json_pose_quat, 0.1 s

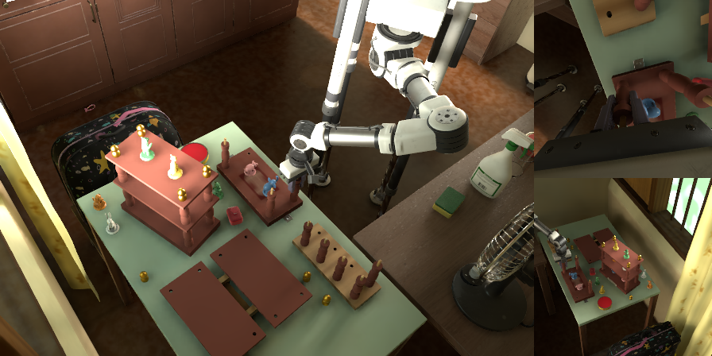R 575 -158 99, 0 0 -100, 82 -57 0, 24. Base. Camera 1466 -3 1276, -59 -17 -79, -33 94 5
{"arm": {"position": [0.575, -0.158, 0.099], "rotation": [0.001, -0.886, -0.465, -0.001], "gripper": 0.024}, "base": [0.000, 0.000, 0.000]}

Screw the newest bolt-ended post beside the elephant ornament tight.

{"arm": {"rotation": [0.000, -0.975, -0.224, 0.003], "gripper": 0.000}}
